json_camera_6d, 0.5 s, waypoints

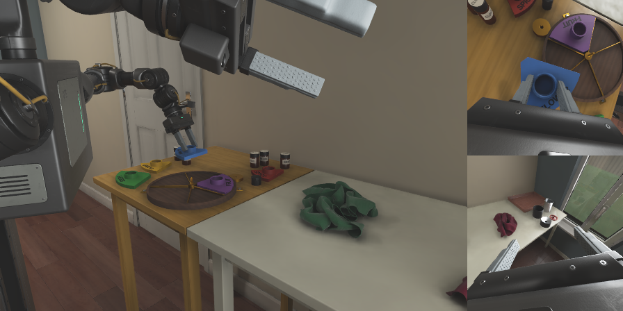R 77 -82 273, 92 39 -6, 1 -16 -99, 110. L -166 -35 1231, 43 90 -3, -56 24 -79, 46. Camera 1237, -2 -96 -28
{"right": {"position": [0.077, -0.082, 0.273], "rotation": [0.397, -0.905, 0.152, 0.006, -0.163, -0.987], "gripper": 0.110}, "left": {"position": [-0.166, -0.035, 1.231], "rotation": [0.707, -0.360, -0.608, -0.560, 0.240, -0.793], "gripper": 0.046}}

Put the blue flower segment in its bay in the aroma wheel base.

{"right": {"position": [0.077, -0.082, 0.273], "rotation": [0.398, -0.905, 0.151, 0.004, -0.163, -0.987], "gripper": 0.110}, "left": {"position": [-0.191, -0.011, 1.162], "rotation": [0.303, -0.255, -0.918, -0.934, 0.114, -0.339], "gripper": 0.043}}
